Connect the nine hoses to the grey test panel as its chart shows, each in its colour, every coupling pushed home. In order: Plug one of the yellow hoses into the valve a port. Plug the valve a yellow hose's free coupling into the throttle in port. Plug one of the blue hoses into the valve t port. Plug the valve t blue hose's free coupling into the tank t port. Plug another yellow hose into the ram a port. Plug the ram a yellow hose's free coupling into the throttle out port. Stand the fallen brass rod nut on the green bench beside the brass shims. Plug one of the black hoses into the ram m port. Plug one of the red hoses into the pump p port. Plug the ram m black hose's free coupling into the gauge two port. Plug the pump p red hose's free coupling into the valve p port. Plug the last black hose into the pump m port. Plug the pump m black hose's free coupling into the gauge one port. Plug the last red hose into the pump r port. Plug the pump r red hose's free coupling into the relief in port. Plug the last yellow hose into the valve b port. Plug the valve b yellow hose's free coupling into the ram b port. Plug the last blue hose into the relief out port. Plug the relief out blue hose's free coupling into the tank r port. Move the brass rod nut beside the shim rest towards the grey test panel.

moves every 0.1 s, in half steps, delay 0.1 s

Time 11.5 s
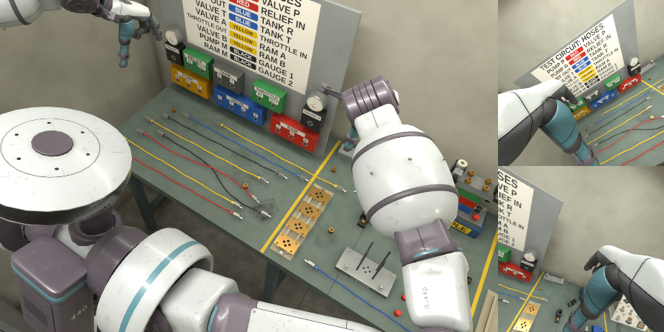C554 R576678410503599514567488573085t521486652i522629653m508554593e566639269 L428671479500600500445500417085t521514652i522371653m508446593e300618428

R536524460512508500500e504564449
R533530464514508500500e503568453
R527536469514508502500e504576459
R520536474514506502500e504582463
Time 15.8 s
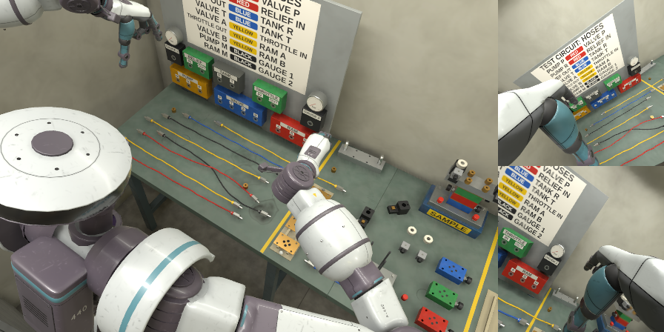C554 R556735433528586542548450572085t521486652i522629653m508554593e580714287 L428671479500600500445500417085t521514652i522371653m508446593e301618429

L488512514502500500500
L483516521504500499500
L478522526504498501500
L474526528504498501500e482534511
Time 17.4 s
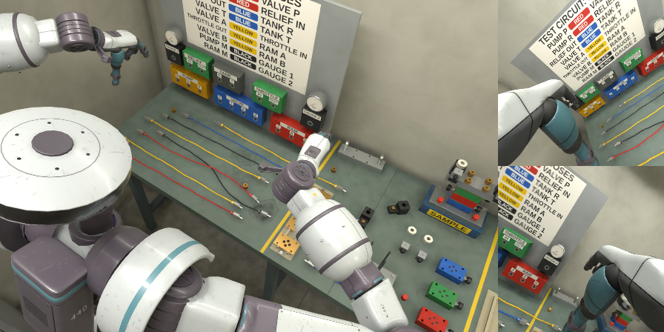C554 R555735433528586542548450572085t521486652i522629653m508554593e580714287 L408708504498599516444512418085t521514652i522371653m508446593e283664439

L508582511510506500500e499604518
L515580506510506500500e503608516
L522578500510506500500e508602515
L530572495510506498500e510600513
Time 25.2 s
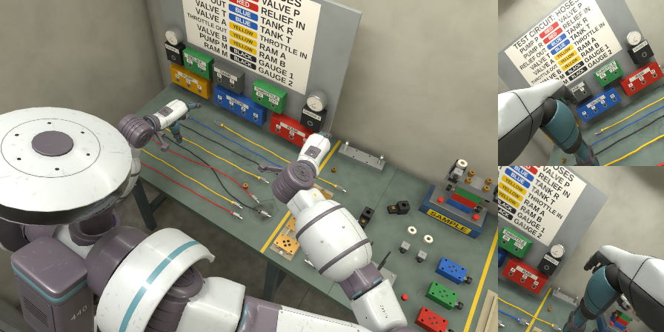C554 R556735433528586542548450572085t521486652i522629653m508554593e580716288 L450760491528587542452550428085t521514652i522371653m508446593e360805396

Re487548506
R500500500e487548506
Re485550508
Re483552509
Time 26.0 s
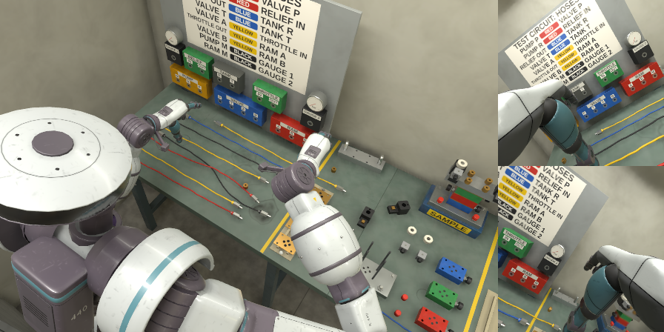C554 R555735433527587542548450572085t521486652i522629653m508554593e573737290 L450760491528587542452550428085t521514652i522371653m508446593e360805396

Re469564519
Re465566524
Re462568526
Re460568529
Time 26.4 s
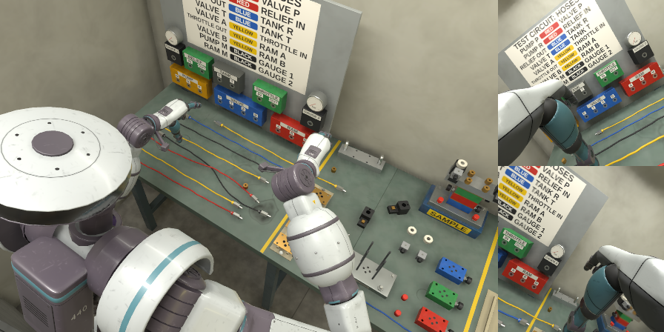C554 R556735433527587542548450572085t521486652i522629653m508554593e567751294 L450760491528587542452550428085t521514652i522371653m508446593e360805396

Re456566531
Re453566534
Re449564537
Re446562541
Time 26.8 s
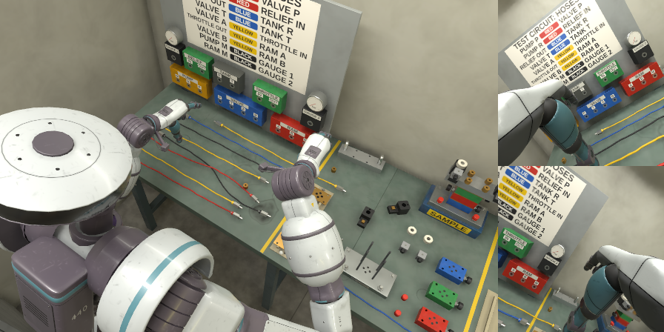C554 R556735433527587542548450572085t521486652i522629653m508554593e557765300 L450760491528587542452550428085t521514652i522371653m508446593e360805396

Re444560543
Re443558546
Re439554548
Re437552551
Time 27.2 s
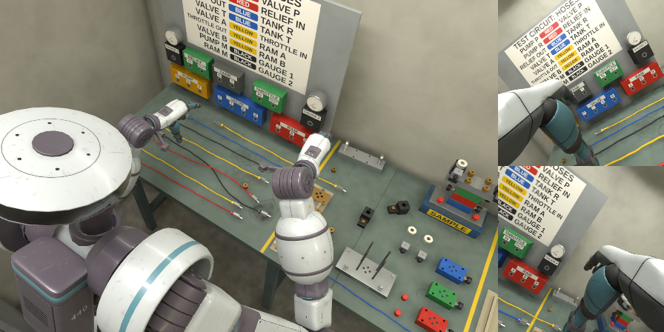C554 R556735433527586542548450572085t521486652i522629653m508554593e546778308 L450760491528587542452550428085t521514652i522371653m508446593e360805396

Re436548553
Re434544553
Re432538556
Re430534558
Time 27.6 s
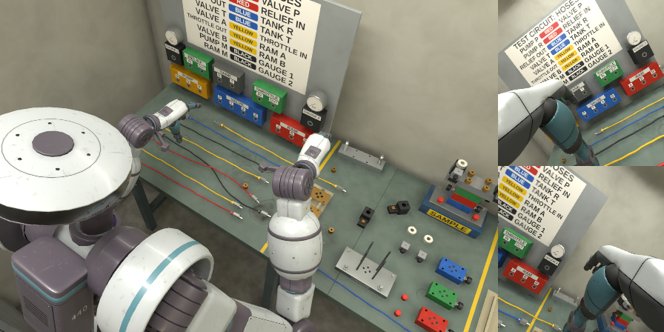C554 R555735433527586542548450572085t521486652i522629653m508554593e532789318 L450760491528587542452550428085t521514652i522371653m508446593e360805396

Re441526550
hold
hold
hold
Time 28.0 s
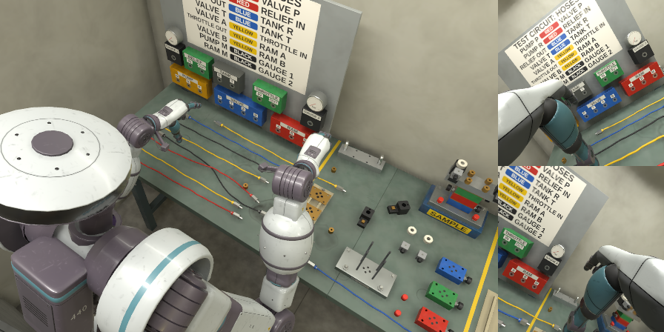C554 R555735433528586542548450572085t521486652i522629653m508554593e520795327 L450760491528587542452550428085t521514652i522371653m508446593e360805396

hold
hold
hold
hold
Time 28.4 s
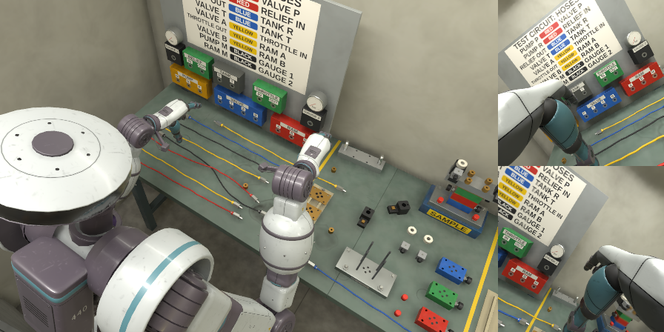C554 R556735433528586542548450572085t521486652i522629653m508554593e520795327 L450760491528587542452550428085t521514652i522371653m508446593e360805396

hold
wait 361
R502504500498500500500i500497501 L502500500i500502501
R511520502494500503500t500504501i500489502 L507502495493496497500t500496501i500511502
R519538505493500505500t500507502i500486502 L515504492487492492500t500493502i500514502e518502501
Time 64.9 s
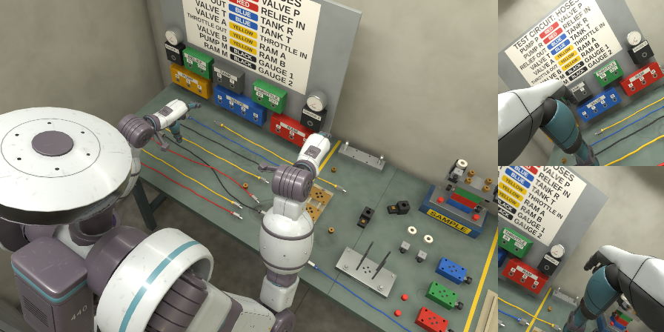C554 R556735433528587542548450572085t521486652i522629653m508554593e521794327 L450760491528587542452550428085t521514652i522371653m508446593e360805396

R534560509487500508500t500509501i500487501e494504491 L526508488480486487500t500491501i500514501e511498517
R542576511483500511500t500510500i500489500 L532510485475482486500t500490501i500511500e510496527
R547588515482500513500t500511500i500490500 L536510482471482484500t500489500i500511500e528498524
R549590512482502513500t500510500i500489495 L536510482469482485500t500490500i500511500e532496523
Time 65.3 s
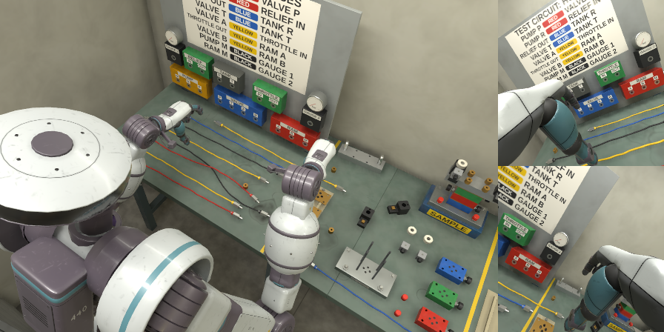C554 R562747434523591534551460576066t522496654i522612655m508554593e520795325 L455762488532589532463543418066t522504654i522388655m508446593e364805398

R551588512482502513500t500510500i501489489 L536510482468482487500t500491500i500511500e536496523
R549588512482500513500t500510499i502490485 L534512482468482487500t500491500i500510500e525492532
R549590512482500511500t500510494i502492486 L534510482468484487500t500491500i500510500e515488542
R547590513482500511500t501511486i502492491 L532510485466484489500t500491500i501511500e522490537
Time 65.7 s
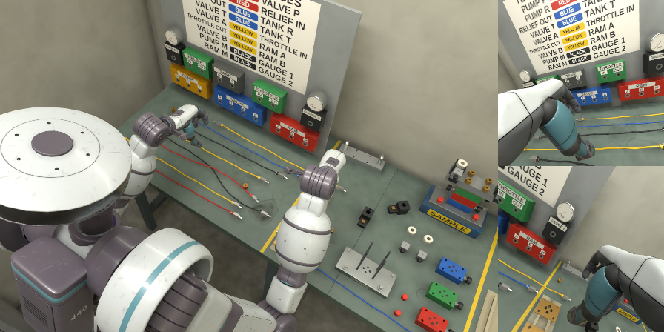C554 R570765436514596522554474580048t522508653i522598647m508554593e522794324 L462764484538591518478528407049t522493654i522401655m508446593e370804403

R547586517483500511500t502510482i502491496 L532510485466486489500t500491500i501511500e526488534
R548588521483500511500t502508486i501497499 L532512483466486489500t499490500i500505500e531492527
R547586529487500508500t501508493i500497500 L532512483464486490500t500490500i500504500e525490530
R547580539491500506500t500509498i500497500 L532510485464488492500t500489500e517484540
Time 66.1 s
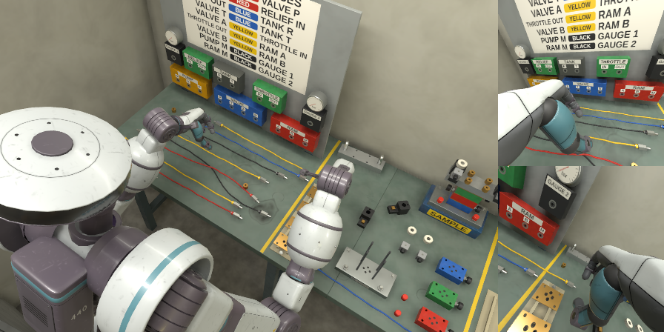C554 R580784439506599508555490583028t524522638i525587635m508554593e525792326 L470766480545589501491506401032t522482654i523414655m508446593e375802410

R544570550t499500502i500497499m500500499 L528510487464490492500t500498500e514484538
R539564553t501508499i502488496m500500497 L528512487462490492500t501488497i502514497m500500498e519488529
R529548544t500501499i500499500m501500500 L530510487463490494500t500498499i500501500m500500499e513484532
R521530531t501503498i500501501m500500501 L530510485463492494500t500498500i500499500e507482533
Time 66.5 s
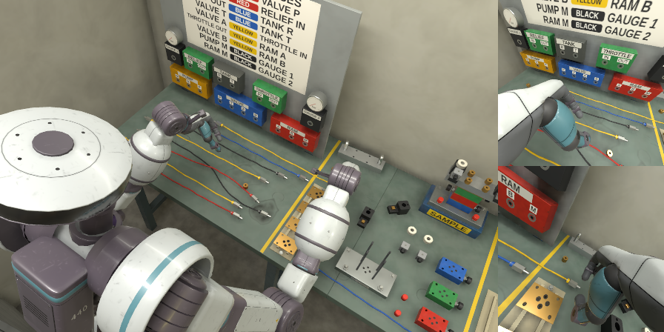C554 R590803449501600501556498583018t524529635i526581634m508554592e526790333 L477769475553582480501476403018t522471653i523419654m509446593e379800417

R511514517i499505502 L526512486463492494500t500488497i501509497m500500499e512488524
Rt500501500 L524514488463492494500t500501500i500497500m500500501e508490523
L526510488463494494500t500499500i500498500e499484531
R500498500500500500500 L524510488461494494500t500505502i499491502e491482534
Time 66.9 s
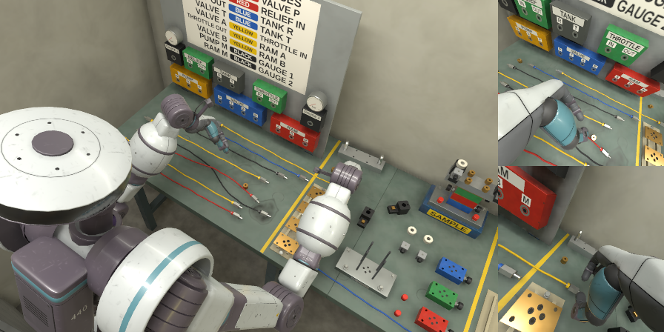C554 R593808453502600502556497583016t525532633i526583635m508554593e527789336 L484771472559572462505450414006t522462651i524426653m509446592e381797423

L524512488461494496500t500502501i499496501e489482534
L524512488463496496500e487482532
L524512488463496494500e490486524
L523512490465496494500e495490517
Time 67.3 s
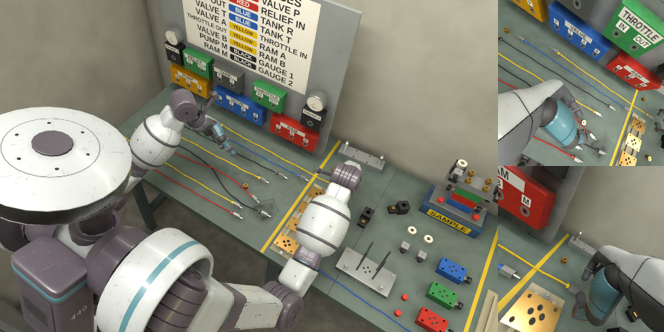C554 R593807453502600502556497583015t524533633i526583635m508554593e527789336 L490773468563556446506427431015t522467653i523417655m509446593e379793430

L517510491471498497500e498494511
L511506494481498497500e497496509
L508504497489500498500e497498505
Le498498500
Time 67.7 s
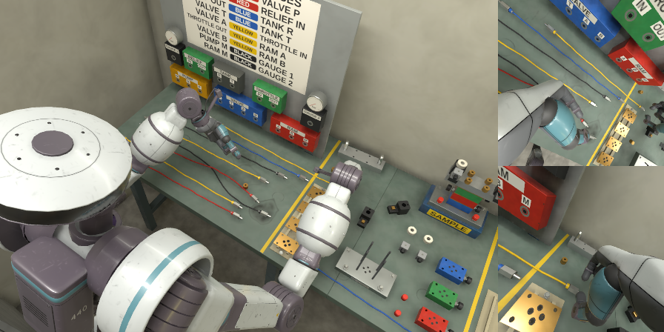C554 R593807453502600502556497583015t524533633i526583635m508554593e527789336 L494774466566541437505414449015t522467653i523417655m509446593e378791433

L500498500500500500500
hold
hold
hold
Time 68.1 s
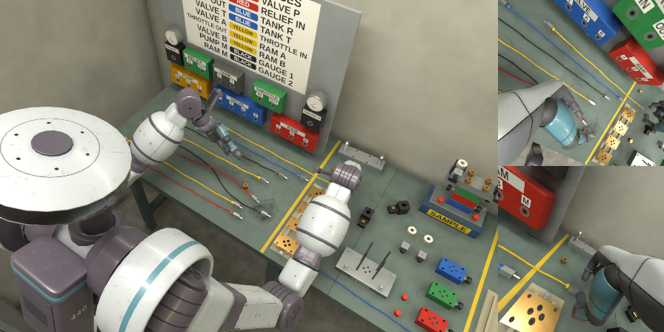C554 R593807453502600502556497583015t524533633i526583635m508554593e527789336 L494774466566540437505414450015t522467653i523417655m509446593e378791433

R500502500
R500506502
R500510502
R503512504502500500500
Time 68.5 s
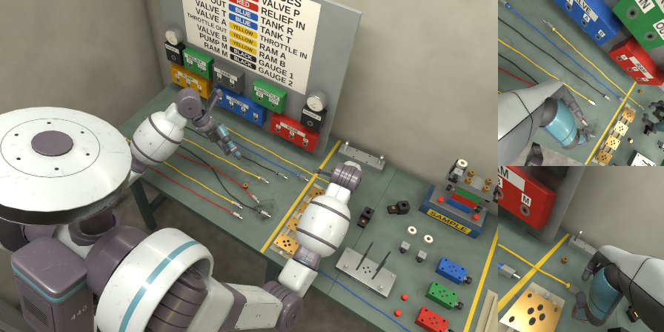C554 R593808453502600502556497583015t524533633i526583635m508554593e526789336 L494774466566540437505414450015t522467653i523417655m509446593e378791433

R503512504
R503510504
R500510502
R500512500
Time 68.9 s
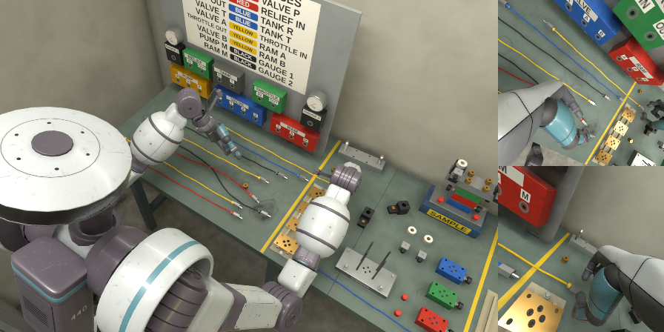C554 R594810454502600503556496583015t524533633i526583635m508554593e526789336 L494774466566540437505414450015t522467653i523417655m509446593e378791433

R500512500
R500512502
R500512502
R500512500
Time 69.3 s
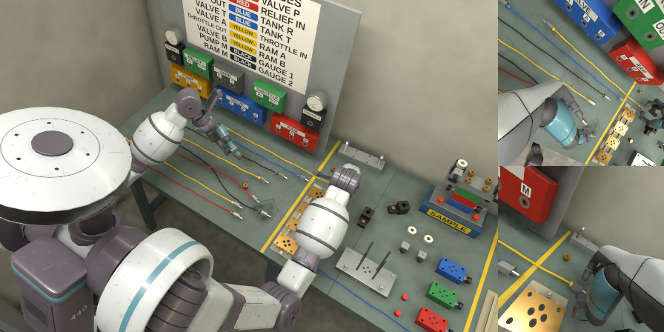C554 R594813454502600503556497583015t524533633i526583635m508554593e525790336 L494774466566540437505414450015t522467653i523417655m509446593e378791433

R500510500
R500510500
R500512500
R500512500
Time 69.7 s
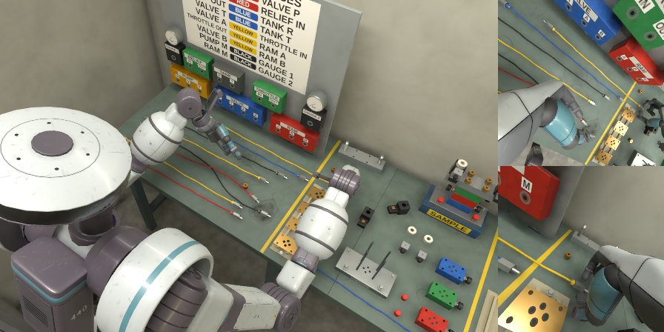C554 R594815454502600503556496583015t524533633i526583635m508554593e525790336 L494774466566540437505414450015t522467653i523417655m509446593e378791433

R500512500
R500510500
R500512500
R500500500
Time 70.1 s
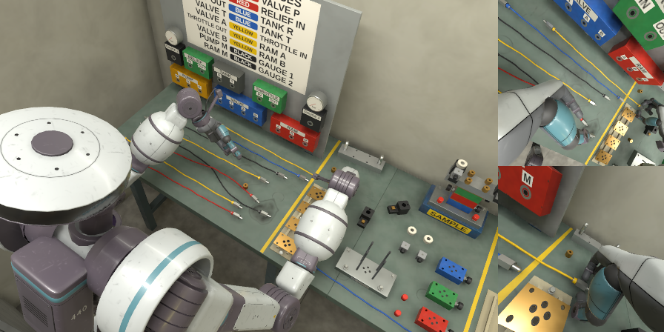C554 R594818454502600503556496583015t524533633i526583635m508554593e524791335 L494774466566540437505414450015t522467653i523417655m509446593e378791433

hold
hold
hold
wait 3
Rt500504500i500497500
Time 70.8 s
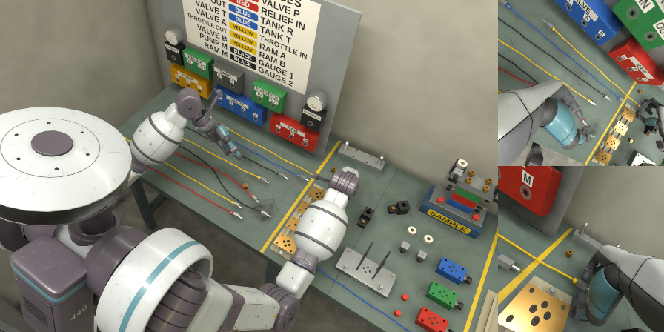C554 R594818454502600503556496583015t524533633i526583635m508554593e524791336 L494774466566540437505414450015t522467653i523417655m509446593e378791433

Rt500505500i501496500
Ri501495500
Ri501495500
Ri500496500
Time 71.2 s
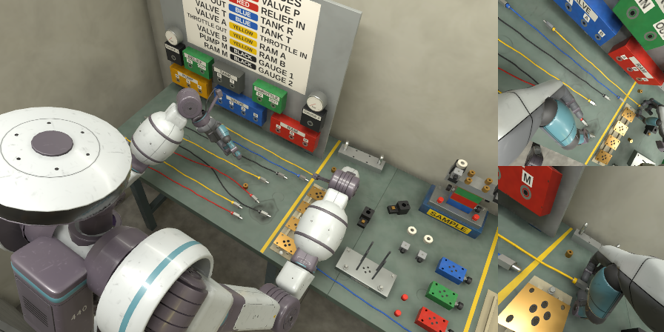C554 R594818454502600503556496583008t524537633i527579635m508554593e524791335 L494774466566540437505414450015t522467653i523417655m509446593e378791433

Rt500501500i500496500
Rt500502500i500496500
Rt500503500i501495500
Rt500501499i500499499
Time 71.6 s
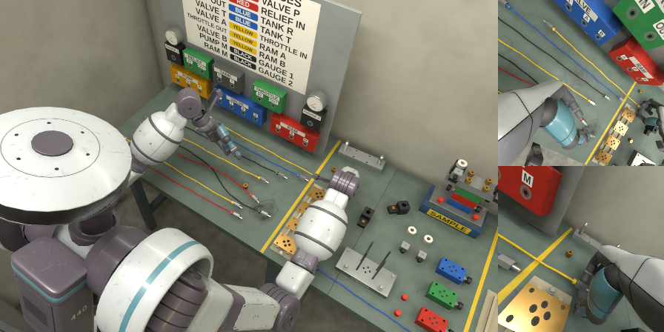C554 R594818454502600503556496583005t524539633i527575635m508554593e524791335 L494774466566540437505414450015t522467653i523417655m509446593e378791433

Rt501505498i501496498m500500497
Rt501508496i501493496m500499496
Rt501509496i501492496
Rt501510496i502490496m500500496
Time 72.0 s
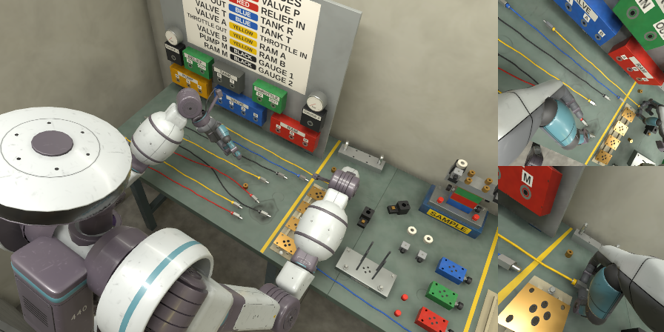C554 R594818454502600503556496583003t524540632i527573635m508554590e524791335 L494774466566540437505414450015t522467653i523417655m509446593e378791433

Rm500500496
Rt501507498i501493497m500500496
Rt501508497i501492496m500500496
Rm500500496
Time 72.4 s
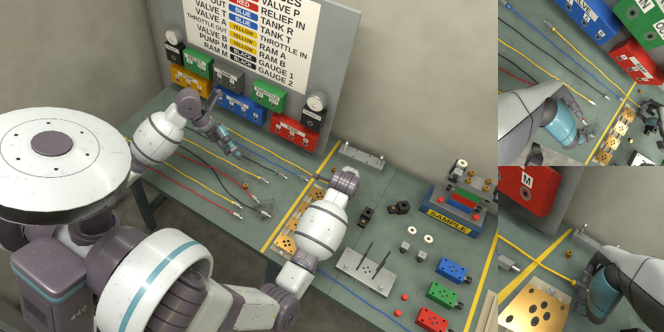C554 R594817454502600503556496583001t524542632i527572635m508554585e524790336 L494774466566540437505414450015t522467653i523417655m509446593e378791433

hold
Rm500501497
R500502500
R500490500
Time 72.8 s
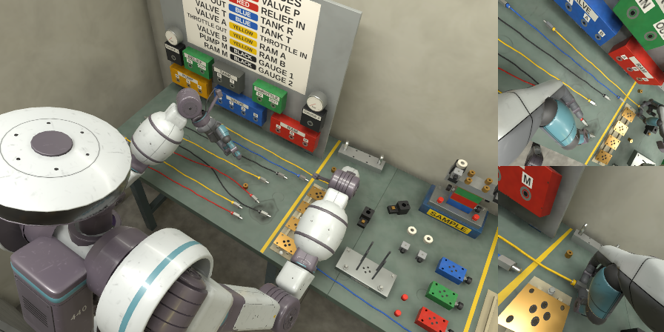C554 R594817454502600503556496583001t524542632i527572635m508554581e524790336 L494774466566540437505414450015t522467653i523417655m509446593e378791433

R498474500m500501498
R484456499504498499500
R465450497506494499500
R449450496508492497500t501510497i502490496
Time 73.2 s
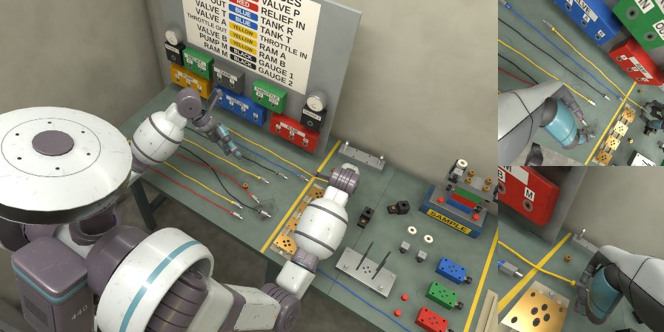C554 R592811454502600505555495583002t524542632i527572635m508556578e525790335 L494774466566540437505414450015t522467653i523417655m509446593e378791433

R437452496508490497500
R428458495510488496500
R427462498512486496500
R424468496514486498500
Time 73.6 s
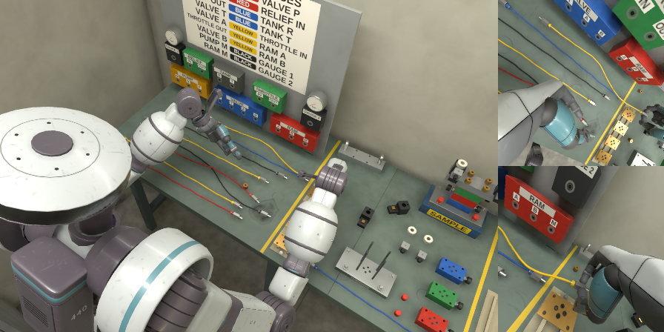C554 R578801453505599512548487587001t524542633i527572636m508556578e521794330 L494774466566540437505414450015t522467653i523417655m509446593e378791433

R422472494514486498500
R420478495514484496500
R418482495515482495500
R418486495517482495500
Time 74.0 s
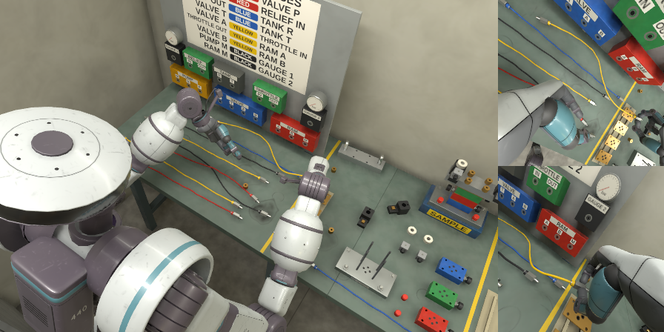C554 R561795453506597523537476590001t524542633i527572636m508556578e514798323 L494774466566540437505414450015t522467653i523417655m509446593e378791433

R418486495517484495500
R418486495515484495500
R418486495515482495500 L502500498
R420486495515482495500e466512463 L515508490e493494509
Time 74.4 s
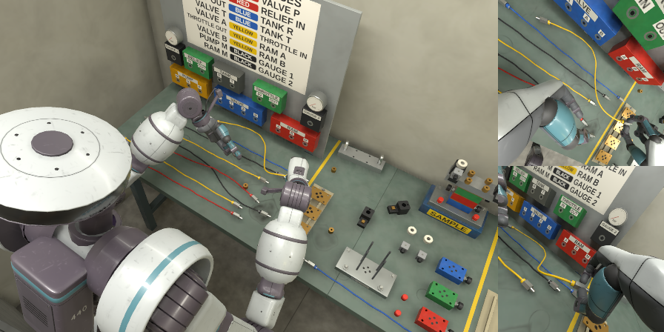C554 R546792452507594534527465590001t524542633i527572636m508556578e507802314 L494774466566540437505414450015t522467653i523417655m509446593e378791433

R420486495517482495500 L529516477e488490514
R420486495517482495500 L543522465e505498503
R422488494515484495500 L550526460
R437490496512486498500 L547524462
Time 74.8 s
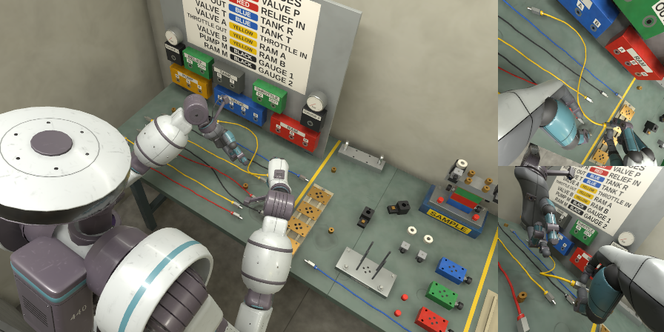C554 R526787451506588548512452587001t524542633i527572636m508556578e500804306 L501778460566540436505414450015t522467653i523417655m509446593e377790435

R455492499510490498500 L534516474
R476496500506494499500 L516508487
L504504497500498500500
hold
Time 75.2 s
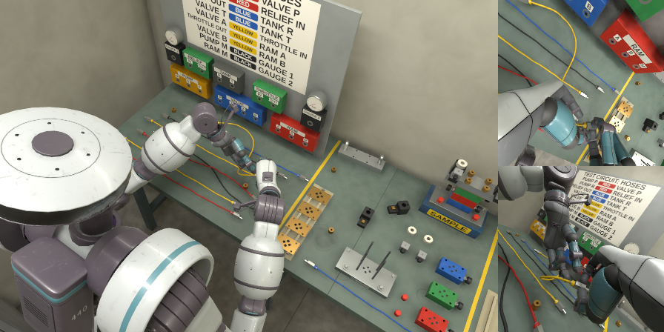C554 R518786451504585553506447584001t524542633i527572636m508556578e497805301 L507781456566540437505414450015t522467653i523417655m509446593e382792432

Rt502509496i502490493
hold
hold
L504504497499502496500
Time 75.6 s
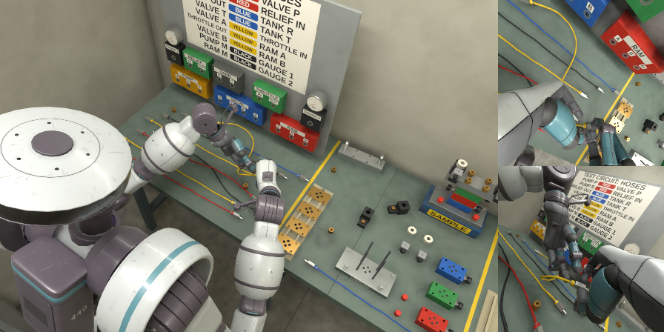C554 R518786451504585553506447584001t525542633i528572635m508556578e497805301 L507781456566540437505414450015t522467653i523417655m509446593e382792431

L510508496498502490500
L515512494498502486500
L518512489498502486500
L520512485498500490500
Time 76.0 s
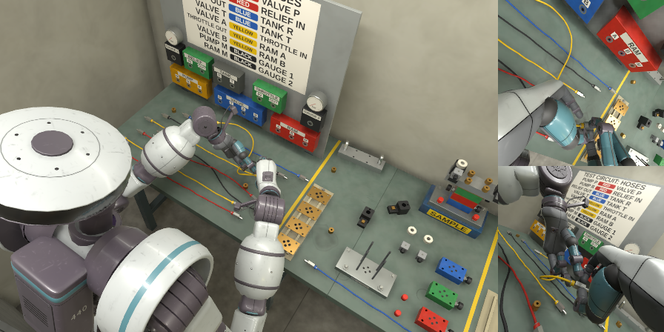C554 R518786451504585553506447585001t525542633i528572635m508556578e497804301 L510783455568535435498413451015t522467653i523417655m509446593e381793429

L520510483
L512506488
hold
hold
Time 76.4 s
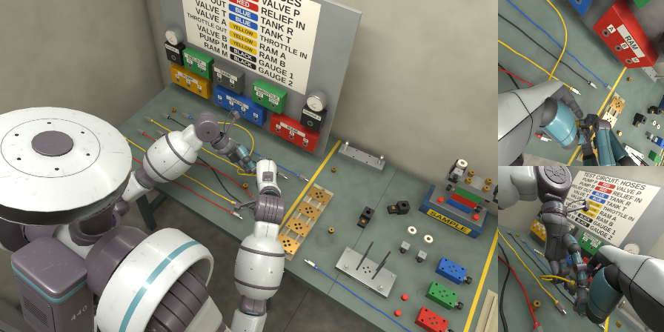C554 R518786451504585553506447584001t525542633i528572635m508556578e497804301 L513784452569533435495413451015t522467653i523417655m509446593e383795425

Lt500498500i500501500
Lt500495500i501504500
Lt500495500
Lt499496500i500504500
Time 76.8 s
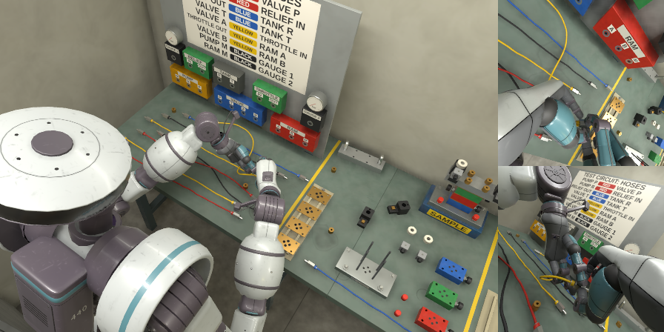C554 R518786451504585553506447585001t525542633i528572635m508556578e497804301 L513784452569533436495413451011t522464653i523419655m509446593e382795425

Lt500496500i500504500
Lt500496500i500504500
Lt500496500i500504500
Lt500496500i501504500
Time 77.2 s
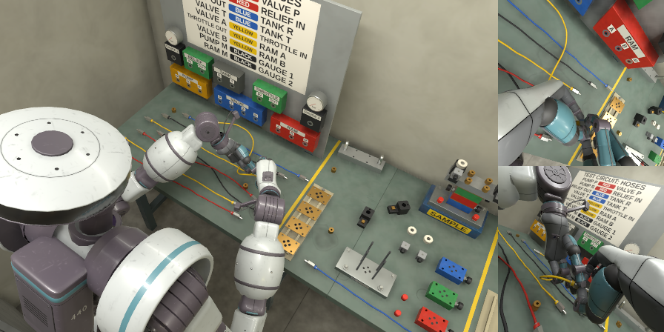C554 R518786451504585553506447585001t525542633i528572635m508556578e497804301 L513784452569533436495413451004t522460653i524424655m509446593e382795425

Lt500501500i500502500
Lt501493498i501507498m500500498
Lt502484494i503516494m500501496
Lt502477492i504522492
Lm500500496
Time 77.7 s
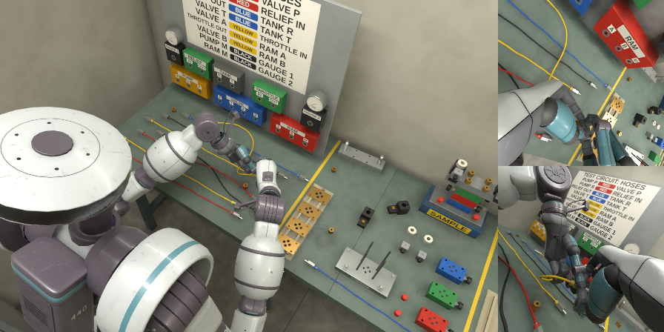C554 R518786451504585553506447584001t525542633i528572635m508556578e497804301 L513784452569533435495413451001t522458653i524427655m509446591e382795425

Li503521492m500500496
Lm500500496
Lm500500496
hold
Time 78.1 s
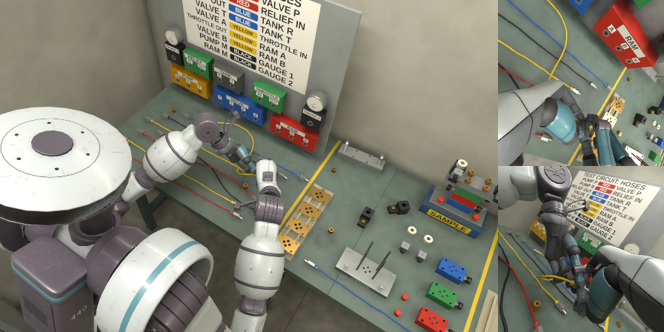C554 R518786451504585553506447584001t525542633i528572635m508556578e497805301 L513784452569533436495413451000t521457653i524427654m509446586e382795425

Rt502507498i501492496 Lt503478492m500500496
Rt500502499i500497499
Rt500499500i500501500 Lm500500497
Lm500499498
